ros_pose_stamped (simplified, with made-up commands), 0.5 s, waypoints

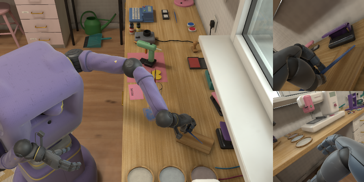R 453 -40 64, 20 83 -51, 98 -22 2, 83, tips 17 -11 104, 26 92 107, 7 92 107. L 719 419 68, 7 22 -97, -17 -96 -23, 2, tips 17 -30 105, 26 -48 106, 7 -48 106. Camera 1109 -321 1069, -51 52 -68, 72 70 0
right_pose: {position: {x: 0.4529, y: -0.0402, z: 0.0642}, orientation: {x: -0.675, y: -0.548, z: -0.391, w: 0.300}}
right_gripper: {position: 0.0826}
right_thumb: {thumb_x: 0.0167, thumb_y: -0.0108, thumb_z: 0.1042}
right_index: {index_x: 0.0263, index_y: 0.0917, index_z: 0.1066}
right_middle: {middle_x: 0.0072, middle_y: 0.0917, middle_z: 0.1066}
left_pose: {position: {x: 0.7194, y: 0.4188, z: 0.0679}, orientation: {x: -0.989, y: 0.089, z: -0.023, w: 0.114}}
left_gripper: {position: 0.0019}
left_thumb: {thumb_x: 0.0170, thumb_y: -0.0303, thumb_z: 0.1049}
left_index: {index_x: 0.0263, index_y: -0.0478, index_z: 0.1061}
left_middle: {middle_x: 0.0072, middle_y: -0.0478, middle_z: 0.1061}

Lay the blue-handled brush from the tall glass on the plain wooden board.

right_pose: {position: {x: 0.4529, y: -0.0400, z: 0.0650}, orientation: {x: -0.675, y: -0.548, z: -0.392, w: 0.300}}
left_pose: {position: {x: 0.7753, y: 0.4296, z: 0.0655}, orientation: {x: -0.962, y: 0.224, z: -0.025, w: 0.155}}
left_gripper: {position: 0.0004}
left_thumb: {thumb_x: 0.0180, thumb_y: -0.0430, thumb_z: 0.1004}
left_index: {index_x: 0.0263, index_y: -0.0396, index_z: 0.1026}
left_middle: {middle_x: 0.0072, middle_y: -0.0430, middle_z: 0.1042}
